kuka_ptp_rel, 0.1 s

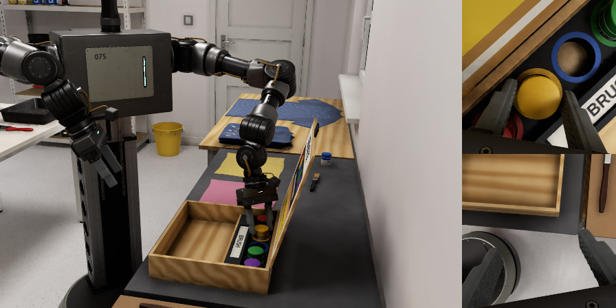R joints 116 38 -122 113 -39 8 102, 539 -160 275, 19 44 -88, 91 -42 -1, 80. L joints 85 30 -116 90 -49 -21 140, 611 234 57, 36 -4 -93, -12 -99 -1, 47. Torso joints 734. Base. Camera 1540 -438 693, -80 49 -34, 51 86 2

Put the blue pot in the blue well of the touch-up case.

L: PTP_REL {A1 0.35, A2 0.06, A3 0.16, A4 0.33, A5 -0.45, A6 0.09, A7 0.29}
L: GRIP(55.8)
